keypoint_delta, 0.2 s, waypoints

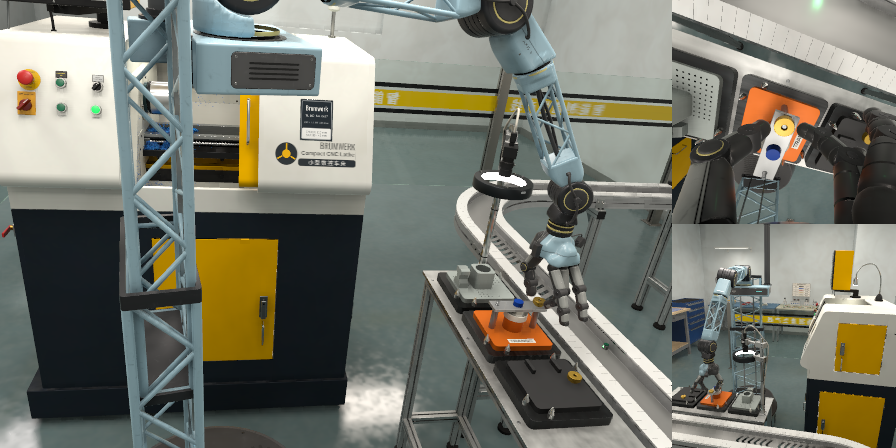R 580 686 1170, 0 100 0, 41 0 -91, 35, tips 0 -31 176, 30 108 169, 0 28 178, -30 108 169. Base. Camera 799, 4 42 91, 100 -9 0

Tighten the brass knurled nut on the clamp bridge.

R499499500495500503505500498t500500500i500513491m500501500r500515490 B500500500
